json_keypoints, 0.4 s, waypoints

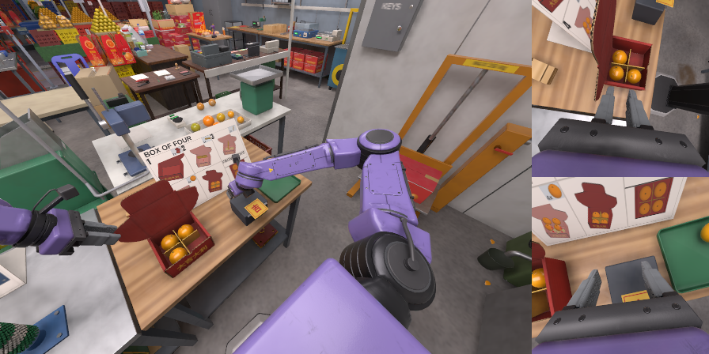R 532 -242 936, 52 -2 -86, 0 -100 2, 72. L 537 141 1033, 4 -48 -88, -99 -11 1, 24. Base. Head -38 46. Camera 113 -49 1480, 54 -43 -72, -62 -79 0
{"right": {"points": [469.6, -239.8, 1038.6, 531.4, -195.9, 934.8, 531.6, -287.9, 936.8]}, "left": {"points": [531.8, 199.2, 1138.3, 515.2, 139.0, 1033.5, 559.0, 143.8, 1033.1]}, "base": [0.0, 0.0, 0.000], "head": [-0.666, 0.806]}

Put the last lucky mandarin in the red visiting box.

{"right": {"points": [495.5, -388.6, 1020.2, 560.3, -349.0, 916.5, 553.3, -440.8, 917.9]}, "left": {"points": [531.6, 199.0, 1138.2, 515.0, 138.9, 1033.4, 558.9, 143.6, 1033.0]}}
